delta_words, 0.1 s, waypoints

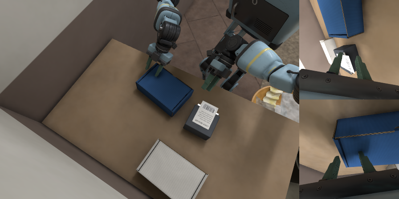R -21 727 468, -38 86 -35, 78 9 -62, 50. L 229 711 358, -51 62 -60, 69 71 15, 35. Base. Camera 818, -4 92 39, 100 5 0

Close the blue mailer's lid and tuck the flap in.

R left 1 down 5 away 1 tipaway 0 close 1 L right 19 down 1 near 19 tipaway 3 ccw 13 tipleft 11 B500500500
